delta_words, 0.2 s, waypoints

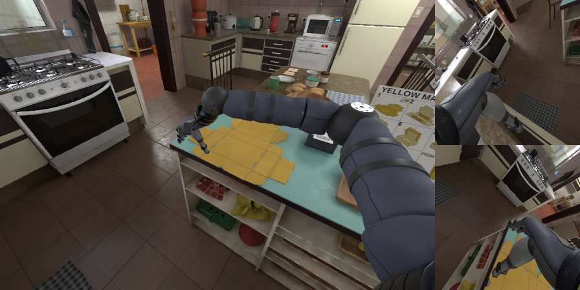R -87 404 490, 7 99 9, -84 1 54, 96, tips 15 -12 123, 21 106 124, 4 106 125, -13 107 122, -28 104 102. L -572 344 35, 0 100 1, 32 1 -95, 96, tips 15 12 123, 21 -106 124, 4 -106 125, -13 -107 122, -28 -104 102. Base. Head -19 40. Camera 536, 0 64 77, 100 0 0

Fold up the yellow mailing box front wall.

R left 2 down 4 away 5 tipaway 0t500500500r500500500 L left 2 down 2 away 5 tipaway 0 B545500499
